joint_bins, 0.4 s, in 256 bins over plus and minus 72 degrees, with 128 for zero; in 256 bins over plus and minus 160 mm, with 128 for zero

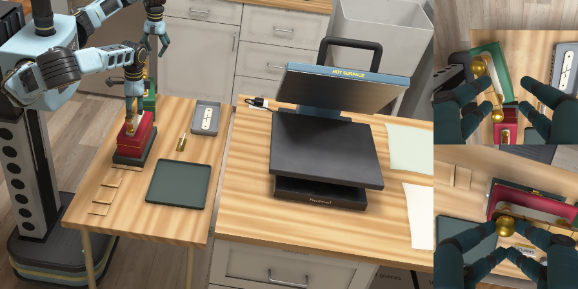R joints 134 33 -118 118 -58 74 147, 375 -88 209, 0 0 -100, -25 97 0, 19, tips 19 -18 130, 19 17 130, -19 7 127, -19 -6 127. L joints 114 72 -88 124 -69 106 55, 361 267 261, 0 0 -100, 100 -1 0, 35, tips 18 26 131, 19 -25 131, -19 -25 131, -19 25 131. Torso joints 652. Base. Camera 736 -1334 1090, -4 79 -61, 99 12 9

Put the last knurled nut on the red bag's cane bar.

128 128 128 128 128 128 128 82 128 117 129 128 142 130 128 141 131 128 114 131 128 128 128 128 128 128 128 79 128 128 128 128 128 128 128 128 128 128 128 128 128 128 128 128
